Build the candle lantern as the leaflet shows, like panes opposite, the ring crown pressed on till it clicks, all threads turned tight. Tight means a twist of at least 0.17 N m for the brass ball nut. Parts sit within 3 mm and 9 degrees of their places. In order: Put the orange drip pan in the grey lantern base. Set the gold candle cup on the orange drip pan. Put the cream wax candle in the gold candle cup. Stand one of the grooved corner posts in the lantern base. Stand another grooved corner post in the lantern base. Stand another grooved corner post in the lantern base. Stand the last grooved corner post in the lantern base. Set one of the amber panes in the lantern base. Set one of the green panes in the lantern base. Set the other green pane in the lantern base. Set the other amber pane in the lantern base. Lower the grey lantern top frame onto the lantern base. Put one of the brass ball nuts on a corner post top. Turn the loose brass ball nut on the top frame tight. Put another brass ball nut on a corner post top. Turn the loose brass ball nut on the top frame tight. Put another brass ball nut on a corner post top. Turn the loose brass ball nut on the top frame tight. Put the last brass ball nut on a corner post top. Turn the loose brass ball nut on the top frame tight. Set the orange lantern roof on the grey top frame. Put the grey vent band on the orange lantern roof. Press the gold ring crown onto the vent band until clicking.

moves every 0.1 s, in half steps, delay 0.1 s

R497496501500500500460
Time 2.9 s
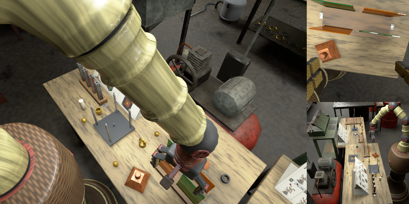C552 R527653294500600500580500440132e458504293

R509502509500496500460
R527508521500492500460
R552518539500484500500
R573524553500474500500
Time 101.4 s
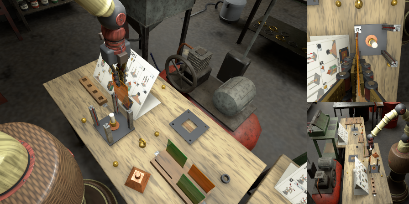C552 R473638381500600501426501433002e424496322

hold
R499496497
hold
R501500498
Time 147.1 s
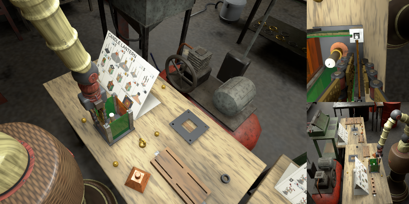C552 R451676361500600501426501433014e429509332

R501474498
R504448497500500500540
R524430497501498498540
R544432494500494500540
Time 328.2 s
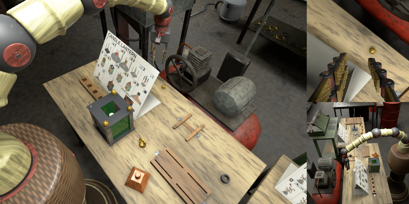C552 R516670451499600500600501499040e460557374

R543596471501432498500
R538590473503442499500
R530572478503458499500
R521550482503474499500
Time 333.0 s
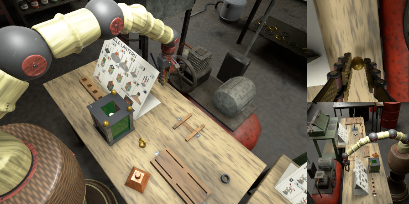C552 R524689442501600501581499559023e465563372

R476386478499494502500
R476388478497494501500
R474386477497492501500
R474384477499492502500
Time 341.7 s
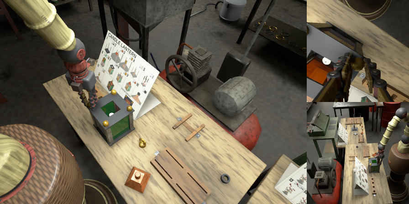C552 R440664373500600501402500521023e418502329

R505498498500450500500
R504498497501412498500
R502496496500390500500
R500496496500384500500
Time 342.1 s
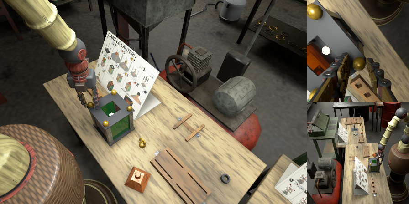C552 R441664373500600501404500470031e418503329

R499496497502384501500
R499498497502384501500
R499498497500384500500
R500498496500384500500
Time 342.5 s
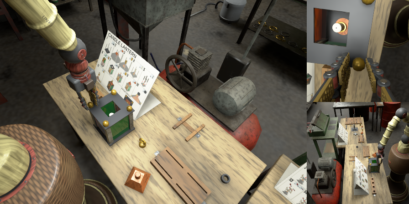C552 R440664373499600501456500410031e418503329

R500498496499384502500
R502496496499384502500
R501496498502382501500
R501496498502382501500
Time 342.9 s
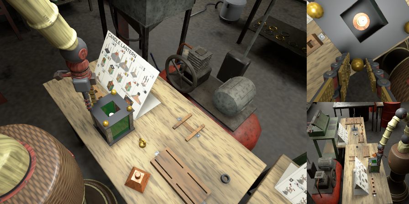C552 R441664373499600500535500406031e418503329

R499498497502384501500
R501498498500384500500
R501498498500384500500
R502496496500384500500
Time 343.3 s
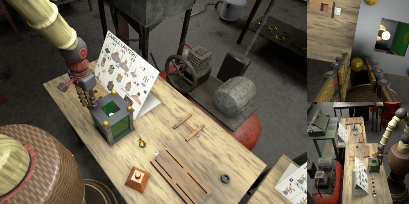C552 R441664373499600499592500462031e418503329

R500496496502384501500
R500496496502384501500
R499498497500384500500
R501498498500384500500
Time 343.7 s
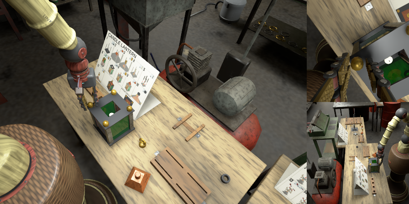C552 R440664373500600499591500541031e418503329

R501498498500384500500
R501496498502384501500
R499496497502384501500
R500496496502384501500
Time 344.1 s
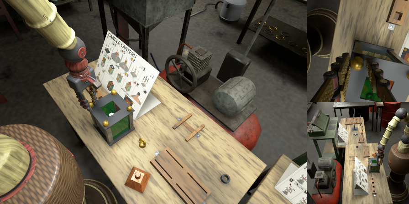C552 R441664373501600499533500594031e418503329

R500498496500384500500
R501498498500384500500
R501498498500384500500
R499498497502390501489
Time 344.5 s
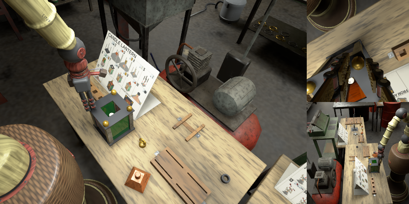C552 R441664373501600500454501589031e418503329

R500496496502426501500
R500496496500474500500
R501496498500536500500
R501498498500586500500
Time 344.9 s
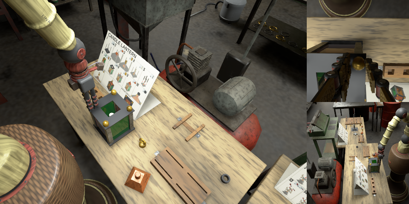C552 R440664373501600500435500576024e418502329

R502498496500612500500
R502498496500618500500
R502498496498620499495
R502498496498620499500
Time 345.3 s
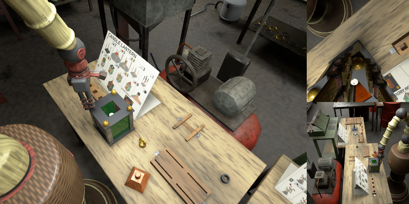C552 R440664373501600500509500600023e418503329

R502498496498618499500
R502498496498618499500
R502498496498618499500
R501498498498618499500
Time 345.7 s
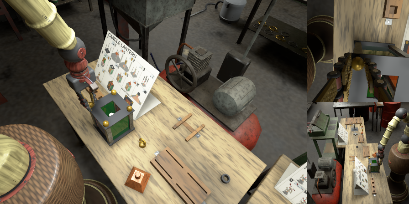C552 R440664373500600499579500561023e418503329

R501498498500618500500
R503498499500618500500
R503498499501620498500
R503498499501620498500
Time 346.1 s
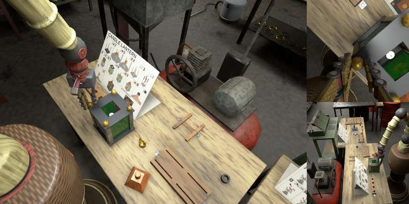C552 R440664373499600499599500484023e418503329

R503498499500618500500
R503498499500618500500
R503498499500618500500
R504498497501620498500
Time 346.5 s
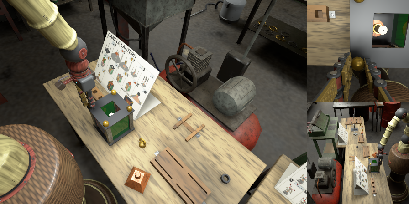C552 R440664373498600499556500417023e418503329

R504498497501620498500
R504498497499618497500
R505498498499618497500
R504498497501618498500
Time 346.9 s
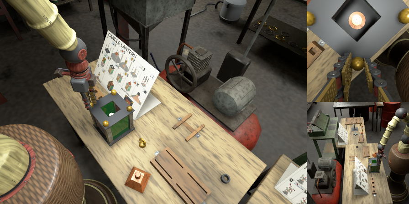C552 R440664373499600500477500403023e418503329

R504498497501618498500
R504498497501618498500
R504498497498618499500
R504498497498618499500
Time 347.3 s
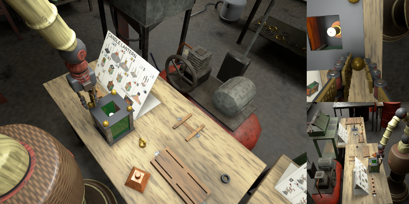C552 R440664373499600501413500451023e418502329

R504498497498618499500
R504498497501612498500
R504498497501574498500
hold
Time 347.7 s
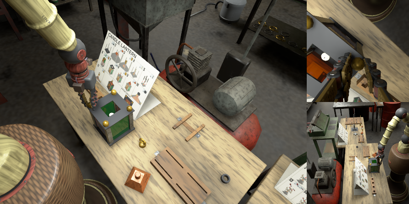C552 R440664373500600501402499519023e418502329

hold
hold
R501498498500500500500
hold
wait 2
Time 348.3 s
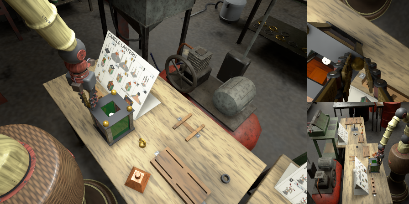C552 R440664373500600501402499521023e418502329

R499498497
hold
hold
hold
R502498496500498500510
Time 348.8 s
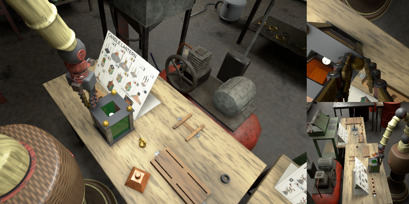C552 R440664373500600501402500521023e418502329

R504496497501488498508
R504498497501452498500
R504498497500412500500
R502498496500388500500
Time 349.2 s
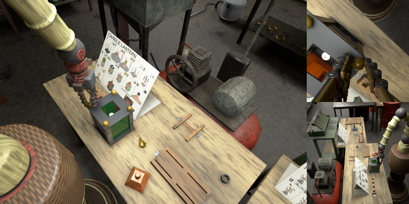C552 R440665373500600501400500490031e418502329

R501496498500384500500
R499496497502384501500
R499496497502384501500
R500496496500384500500
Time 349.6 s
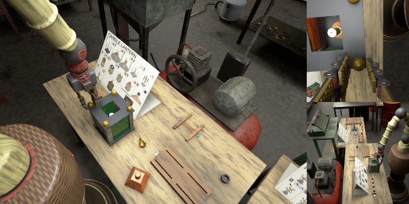C552 R440664373499600501439500421031e418502329

R502496496500384500500
R501498498500384500500
R501498498500384500500
R499498497500384500500
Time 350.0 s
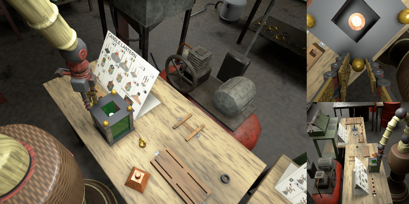C552 R441664373499600500515500401031e418503329

R500496496501384503500
R500496496501384503500
R502496496500384500500
R501498498500384500500
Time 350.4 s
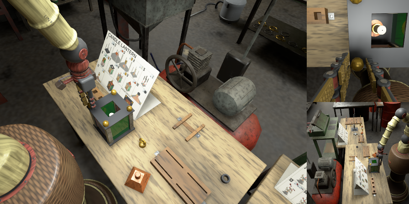C552 R441664373499600499582500443031e418503329

R499498497500384500500
R499498497502384501500
R499496497502384501500
R502496496502384501500
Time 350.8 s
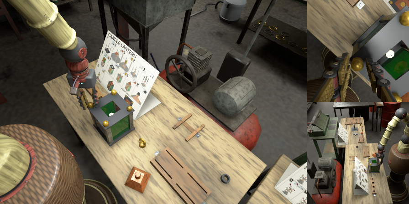C552 R440664373500600499598500521031e418503330

R502498496500384500500
R502498496500384500500
R501498498500384500500
R499496497502384501500
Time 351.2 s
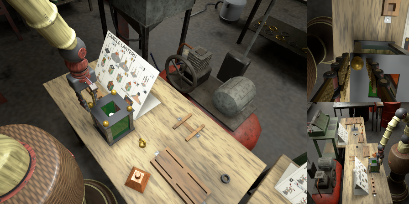C552 R441664373501600499552501585031e418503330

R499496497502384501500
R499496497502384501500
R501498498500384500500
R501498498500384500500
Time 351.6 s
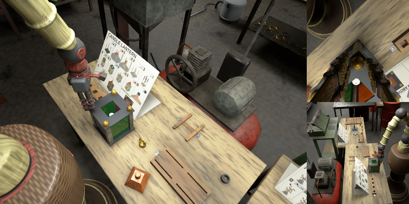C552 R440664373501600500474500597031e418502329

R501498498500392500489
R500496496502428501500
R500496496502474501500
R500496496500536500500
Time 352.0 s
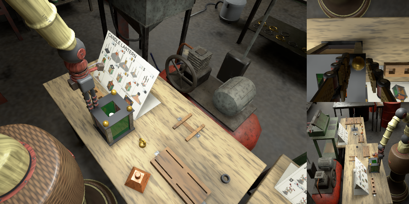C552 R441664373501600501430500571030e418502329

R501498498500584500500
R501498498500612500500
R502498496500618500500
R502498496498618499500
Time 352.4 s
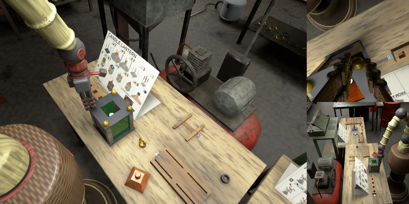C552 R440664373501600500490500599023e418502329

R502498496498618499495
R502498496500618500500
R502498496501618498500
R501498498501618498500
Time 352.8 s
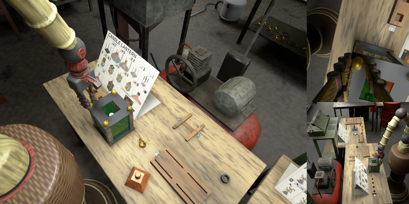C552 R440664373500600499566500575023e418503330

R501498498498618499500
R503498499500618500500
R503498499501618498500
R503498499501618498500
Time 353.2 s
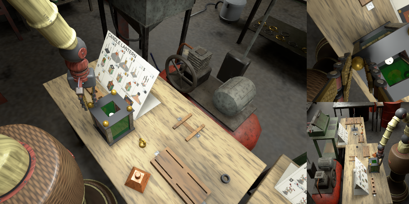C552 R440664373499600499600501503023e418503330

R503498499501616498500
R503498499501616498500
R503498499499618497500
R504498500498618499500
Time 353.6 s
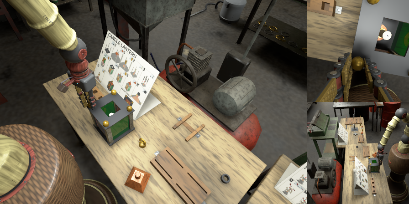C552 R440664373499600499571500429023e419503330

R505498498498618499500
R505498498501618498500
R505498498500616496500
R504498497499616497500
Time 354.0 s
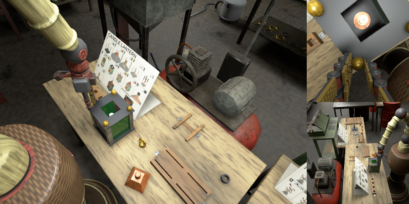C552 R440665373498600500496500400023e419503330

R504498497499616497500
R504498497501618498500
R504498497501618498500
R504498497500618500500
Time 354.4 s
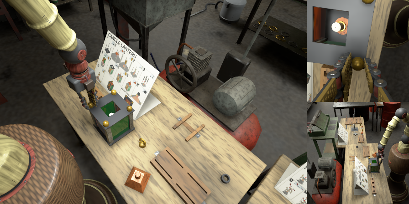C552 R440665373499600501424500435023e419502329

R504498497498616499500
R504498497498616499500
R504498497499610497500
R504498497501572498500
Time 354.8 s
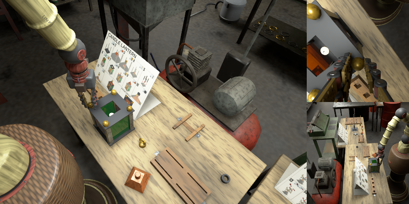C552 R440665373500600501400500509023e418502330

R504498497501530498500
hold
R504498497500500500500
hold
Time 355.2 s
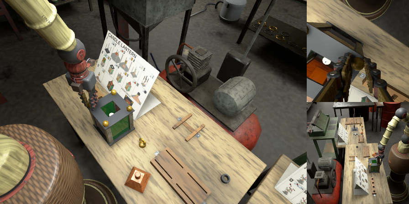C552 R440665373500600501403500522023e418502330

hold
hold
R501498498500500500500
hold
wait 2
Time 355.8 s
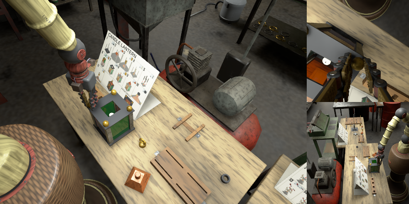C552 R440665373500600501403500523023e418502330

R499498497500500500500
hold
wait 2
R502498496500496500510
R504498497501484498508
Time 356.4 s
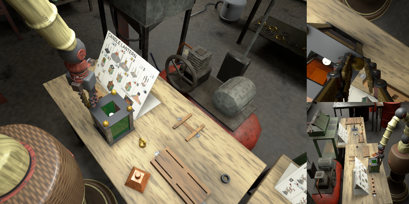C552 R440665373500600500403500522023e418502330

R504498497503448499500
R504498497502410501500
R501496494500388500500
R500496496500384500500
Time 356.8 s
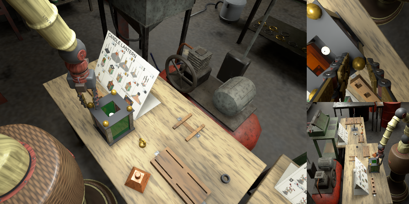C552 R441665373500600501405500470031e419502330

R499496497500384500500
R499498497500384500500
R499498497500382500500
R501498498501382503500
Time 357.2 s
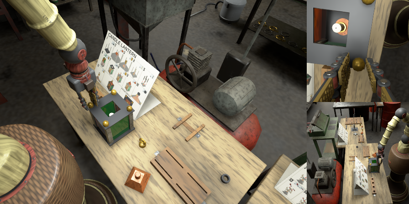C552 R440665373500600501456500410031e418502330

R502496496501384503500
R502496496500384500500
R500498496500384500500
R499498497500384500500
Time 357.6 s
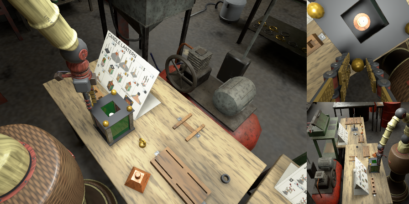C552 R441665373499600500536500407031e419503330

R499498497502384501500
R501496498502382501500
R502496496500382500500
R502496496500384500500
